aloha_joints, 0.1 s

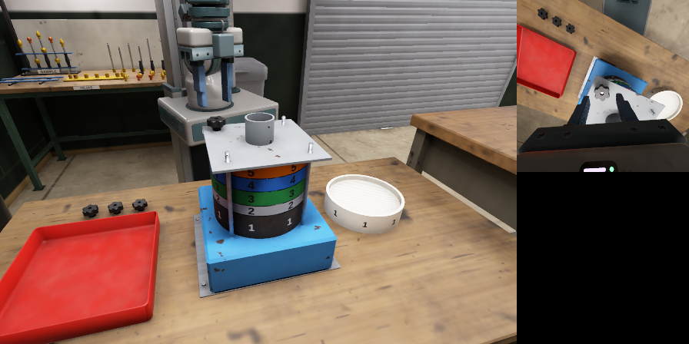R joints -32 21 -65 115 22 58 127, 445 -156 317, 0 -1 -100, -18 98 -1, 48. Torso joints 545. Base. Camera 943 -386 461, -72 48 -50, 55 83 1
[-0.563, 0.359, -1.130, 2.001, 0.376, 1.009, 2.214, 0.44, 0.545, 0.000, 0.000, 0.000]

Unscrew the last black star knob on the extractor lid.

[-0.510, 0.407, -1.081, 2.024, 0.432, 0.958, 2.168, 0.44, 0.545, 0.000, 0.000, 0.000]
